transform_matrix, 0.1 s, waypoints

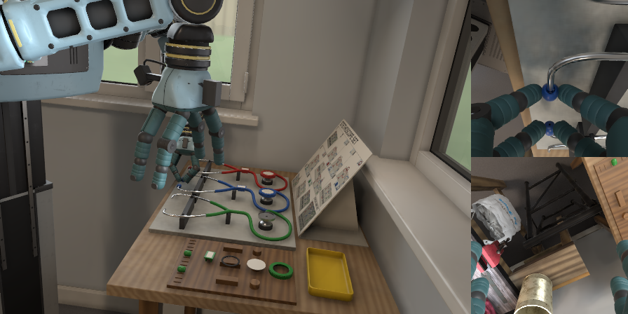R 535 -68 334, 0 0 -100, 0 100 0, 112, tips 19 -66 131, 19 66 131, -19 66 131, -19 -66 131. L 114 450 45, 22 -41 -88, 88 47 0, 11, tips 18 14 131, 19 -13 130, -19 -11 130, -19 11 129. Base. Camera 868 -474 522, -49 81 -31, 83 54 9
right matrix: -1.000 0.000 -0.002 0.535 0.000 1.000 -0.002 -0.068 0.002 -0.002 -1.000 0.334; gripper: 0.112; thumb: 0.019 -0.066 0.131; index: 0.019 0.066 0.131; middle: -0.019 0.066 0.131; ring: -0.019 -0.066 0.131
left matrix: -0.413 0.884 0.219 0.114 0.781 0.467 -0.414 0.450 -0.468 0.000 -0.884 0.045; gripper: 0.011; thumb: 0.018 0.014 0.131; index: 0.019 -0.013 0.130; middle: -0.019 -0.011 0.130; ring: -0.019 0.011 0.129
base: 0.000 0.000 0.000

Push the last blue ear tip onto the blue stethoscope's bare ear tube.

right matrix: -1.000 0.000 -0.001 0.535 0.000 1.000 -0.001 -0.069 0.001 -0.001 -1.000 0.334
left matrix: -0.413 0.884 0.219 0.114 0.781 0.467 -0.414 0.451 -0.468 0.000 -0.884 0.046; gripper: 0.000; thumb: 0.018 0.011 0.130; index: 0.019 -0.009 0.129; middle: -0.019 -0.009 0.130; ring: -0.019 0.012 0.129
